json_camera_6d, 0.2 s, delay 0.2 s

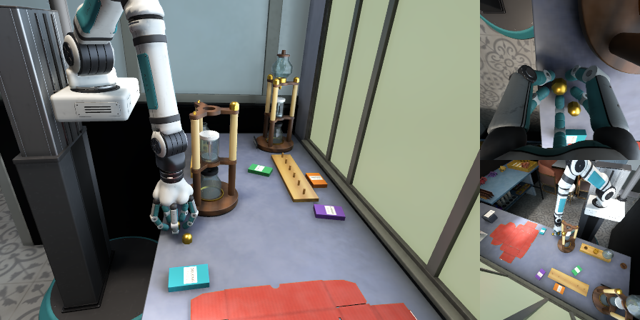R -185 181 792, -4 90 44, 74 32 -59, 39, tips 0 -27 147, 26 -9 146, 16 23 147, -17 22 147, -27 -9 146. Base. Camera 531, 4 -90 -43
{"arm": {"position": [-0.185, 0.181, 0.792], "rotation": [0.672, -0.299, 0.678, 0.739, 0.322, -0.591], "gripper": 0.039, "thumb": [0.000, -0.027, 0.147], "index": [0.026, -0.009, 0.146], "middle": [0.016, 0.023, 0.147], "ring": [-0.017, 0.022, 0.147], "little": [-0.027, -0.009, 0.146]}, "base": [0.000, 0.000, 0.000]}

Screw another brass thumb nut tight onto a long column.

{"arm": {"position": [-0.186, 0.182, 0.792], "rotation": [0.672, -0.299, 0.678, 0.740, 0.321, -0.591], "gripper": 0.028, "thumb": [0.000, -0.021, 0.146], "index": [0.022, -0.007, 0.146], "middle": [0.013, 0.019, 0.147], "ring": [-0.014, 0.018, 0.147], "little": [-0.023, -0.008, 0.146]}, "base": [0.000, 0.000, 0.000]}
